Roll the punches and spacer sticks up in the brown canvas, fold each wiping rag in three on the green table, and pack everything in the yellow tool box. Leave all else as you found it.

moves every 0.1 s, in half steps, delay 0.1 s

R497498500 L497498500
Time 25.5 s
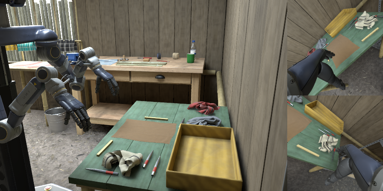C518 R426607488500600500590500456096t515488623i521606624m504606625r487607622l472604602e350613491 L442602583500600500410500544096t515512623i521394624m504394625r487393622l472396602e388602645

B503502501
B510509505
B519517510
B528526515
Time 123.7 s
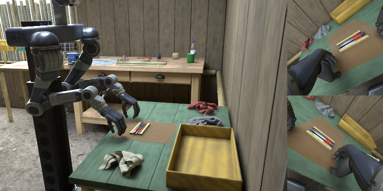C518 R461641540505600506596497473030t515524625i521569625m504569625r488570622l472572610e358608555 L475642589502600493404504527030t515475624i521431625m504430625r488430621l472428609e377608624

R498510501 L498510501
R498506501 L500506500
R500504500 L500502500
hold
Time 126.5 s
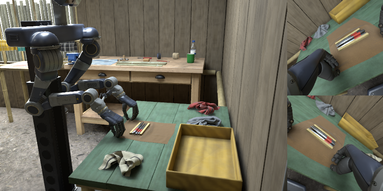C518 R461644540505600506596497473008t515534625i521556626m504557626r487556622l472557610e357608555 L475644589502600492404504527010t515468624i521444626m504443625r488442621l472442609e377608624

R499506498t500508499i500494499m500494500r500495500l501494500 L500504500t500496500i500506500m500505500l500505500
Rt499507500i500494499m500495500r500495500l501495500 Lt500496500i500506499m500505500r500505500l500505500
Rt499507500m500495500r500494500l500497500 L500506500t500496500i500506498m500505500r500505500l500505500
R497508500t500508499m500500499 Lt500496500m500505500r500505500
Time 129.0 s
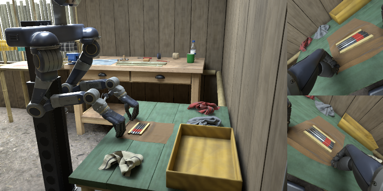C518 R463644539506600506596496473000t514542625i521549625m503551626r487547622l472549609e360610553 L478644588502600492404504527000t515457623i522451625m505455624r488453622l472451609e380610624

hold
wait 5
R500504500 L501504502
R502500499500500503500 L503500500
R503494497 L506494500500500503500
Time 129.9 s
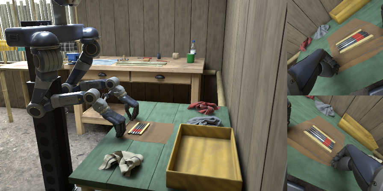C518 R463644539506600506596496473000t514543625i521549625m503551626r487547622l472549609e360610553 L478644588502600492404504527000t515457623i522451625m505455624r488453622l472451609e380610624

R505488496500500503500 L507488502
R507484496501500504500 L507482502501500504500
R507484496501500504500 L507482499501500504500
R507484496501500504500 L509482498501500504500
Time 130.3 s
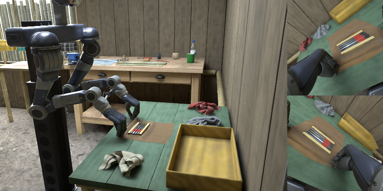C518 R465642539503600506596499473000t513543625i521549625m503551626r487547622l472549609e363612551 L479642588499600493404501527000t514457623i522451625m505455624r488453622l472451609e384612624

R510484496502498506500 L510484496502500506500
R513486497504498507500 L513486497501500507500
R513488497502500509500 L513488497501502507500
R513488497501500507500 L513486497502502509500
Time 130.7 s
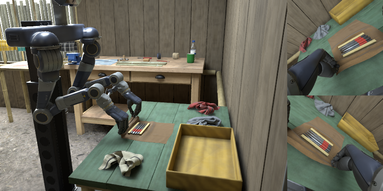C518 R467639538498600508596504474000t513543625i521549625m503551626r487547622l472549609e371616545 L481639587495600494404497527000t514457623i522451625m505455624r488453622l472451609e392616625

R513488497502500509500 L514488495502500509500
R514490495502500509500 L514490495502500509500
R516492494502498509500 L516492497502500509500
R517494496504498510500 L517494496502502509500
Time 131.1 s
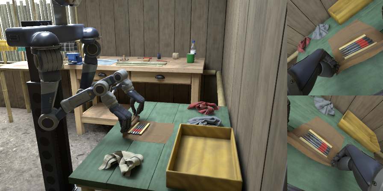C518 R470636537492599509596510474000t513543625i521549625m503551626r487547622l472549609e381620534 L485636586489599496404490527000t514457623i522451625m505455624r488453622l472451609e405620629

R517496496504500510500 L517496496502502509500
R514496495502500509500 L517496496504500510500
R513496497502498509500 L514496495502500509500
R513496497e536492456 L511496498501500507500
